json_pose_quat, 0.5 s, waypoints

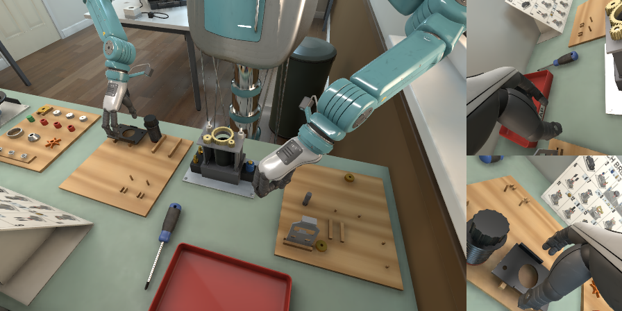R 446 -222 70, 0 0 -100, 98 20 0, 84, tips 15 -3 125, 21 97 126, 4 96 125. L 495 313 147, 0 0 -100, -83 56 0, 22, tips 16 -21 125, 15 -72 125, 7 -44 73. Base. Camera 785 376 567, -59 -33 -74, -49 87 1
{"right": {"position": [0.446, -0.222, 0.070], "rotation": [0.000, -0.633, -0.774, 0.001], "gripper": 0.084, "thumb": [0.015, -0.003, 0.125], "index": [0.021, 0.097, 0.126], "middle": [0.004, 0.096, 0.125]}, "left": {"position": [0.495, 0.313, 0.147], "rotation": [0.002, 0.466, -0.885, -0.001], "gripper": 0.022, "thumb": [0.016, -0.021, 0.125], "index": [0.015, -0.072, 0.125], "middle": [0.007, -0.044, 0.073]}, "base": [0.000, 0.000, 0.000]}

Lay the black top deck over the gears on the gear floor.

{"right": {"position": [0.448, -0.222, 0.032], "rotation": [0.000, -0.636, -0.771, -0.003], "thumb": [0.015, -0.002, 0.125], "index": [0.021, 0.096, 0.126], "middle": [0.004, 0.095, 0.125]}, "left": {"position": [0.496, 0.316, 0.142], "rotation": [0.001, 0.463, -0.887, 0.001]}}
